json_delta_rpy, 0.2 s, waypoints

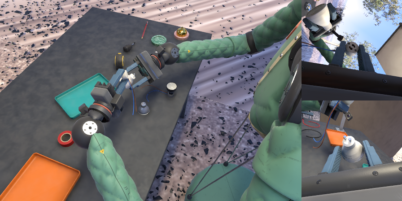R 576 121 204, 26 96 -2, 81 -21 55, 49. L 550 181 286, 15 -98 11, 22 14 96, 27. Camera 195 592 816, 33 -55 -77, -85 -52 0

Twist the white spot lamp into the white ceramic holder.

{"right": {"position": {"x": 34.2, "y": 20.6, "z": 30.0}, "rotation": {"roll": 6.3, "pitch": -12.7, "yaw": 1.6}, "grip": 0.35}, "left": {"position": {"x": 2.0, "y": -3.1, "z": 4.1}, "rotation": {"roll": -1.6, "pitch": 2.6, "yaw": -0.1}, "grip": 0.00}}
